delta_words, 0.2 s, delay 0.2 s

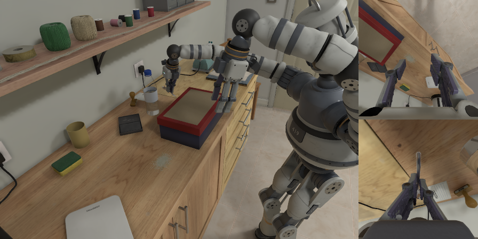R -83 575 1133, -17 96 24, -83 -1 -56, 5. L 105 362 615, -24 97 4, 24 10 -97, 55. Camera 652, -3 57 82, 100 5 0

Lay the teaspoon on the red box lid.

R right 12 up 68 near 91 cw 6 close 5 L right 0 tipaway 0
